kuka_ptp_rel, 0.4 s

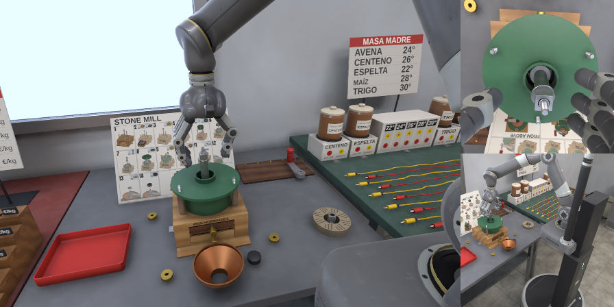R joints -5 29 35 97 -37 70 -67, 530 300 241, 0 2 -100, -5 100 2, 79, tips 0 -52 176, 30 50 178, 0 50 178, -30 50 178. Torso joints 769. Base. Camera -80 323 533, 89 -13 -44, -16 -99 -3

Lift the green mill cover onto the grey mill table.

PTP_REL {A1 -0.42, A2 0.97, A3 -0.32, A4 -0.21, A5 -0.39, A6 -0.37, A7 0.15}
GRIP(79.3)
